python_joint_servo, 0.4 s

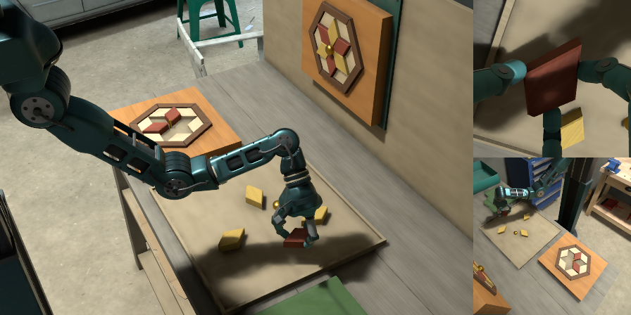R joints 18 37 72 -38 -94 -115, 550 -224 85, 0 0 -100, 1 100 0, 50, tips 0 -35 152, 28 16 152, -28 16 152. Torso joints 695. Base. Camera 43 -1060 1098, 31 72 -62, 90 -43 -6
arm.servo_j([0.313, 0.653, 1.262, -0.665, -1.645, -2.015])
arm.gripper.move(0.050)
arm.move_thumb(0.000, -0.035, 0.152)
arm.move_index(0.028, 0.016, 0.152)
arm.move_middle(-0.028, 0.016, 0.152)
torso.move(0.695)
base.move(0.000, 0.000, 0.000)

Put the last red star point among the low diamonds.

arm.servo_j([0.097, 0.477, 1.614, -0.611, -1.695, -2.261])
arm.gripper.move(0.035)
arm.move_thumb(0.000, -0.026, 0.149)
arm.move_index(0.019, 0.011, 0.149)
arm.move_middle(-0.019, 0.011, 0.150)
